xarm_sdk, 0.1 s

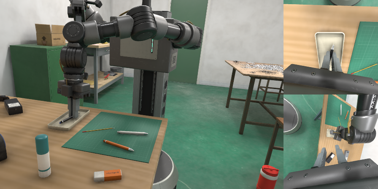R 430 -148 299, 41 28 -87, 72 48 50, 30. L 595 -55 15, 7 0 -100, 4 100 0, 8. Camera 1163 423 321, -89 -34 -29, -37 93 6
right.set_servo_cartesian([430.1, -147.9, 299.2, 150.3, -0.6, 123.9])
right.set_gripper_position(232)
left.set_servo_cartesian([594.9, -54.9, 15.2, 179.9, 3.9, 177.6])
left.set_gripper_position(60)

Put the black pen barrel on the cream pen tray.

right.set_servo_cartesian([430.2, -148.0, 299.1, 150.3, -0.6, 124.0])
left.set_servo_cartesian([595.2, -55.0, 14.9, 179.9, 3.9, 177.4])
left.set_gripper_position(152)
